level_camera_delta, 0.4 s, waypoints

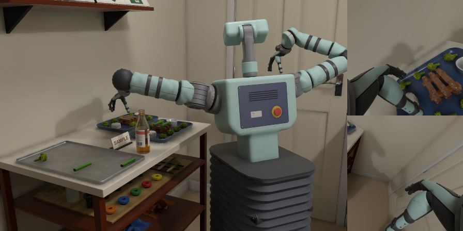R 536 231 1829, 0 100 0, -35 0 94, 81, tips 13 -10 103, 18 89 104, 3 90 105. L -287 410 1740, 8 98 20, 92 0 -39, 80, tips 13 7 104, 20 -86 105, 6 -86 105. Base. Camera 508, -1 25 97, 100 2 0

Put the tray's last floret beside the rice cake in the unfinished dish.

R499500500 L451500395499455499484t499491500i500507500m499507500 B500500500
